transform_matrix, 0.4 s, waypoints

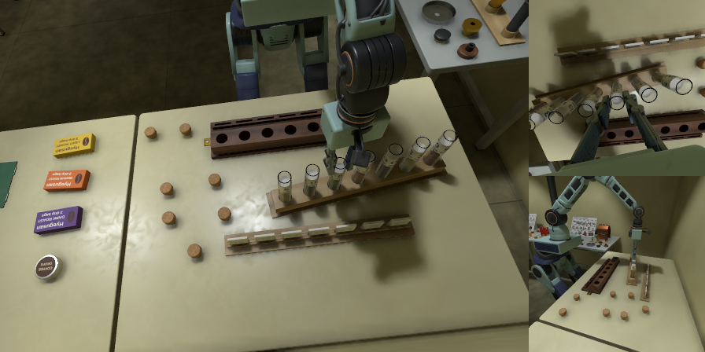R 573 69 145, 0 0 -100, 14 -99 0, 29. Base. Camera 868 -79 728, -44 -3 -90, 10 99 -8
matrix: 0.990 0.143 -0.002 0.573 0.143 -0.990 0.002 0.069 -0.001 -0.002 -1.000 0.145; gripper: 0.029
base: 0.000 0.000 0.000

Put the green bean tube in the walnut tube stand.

matrix: 0.991 0.134 -0.003 0.569 0.134 -0.991 0.002 0.071 -0.003 -0.002 -1.000 0.195; gripper: 0.000
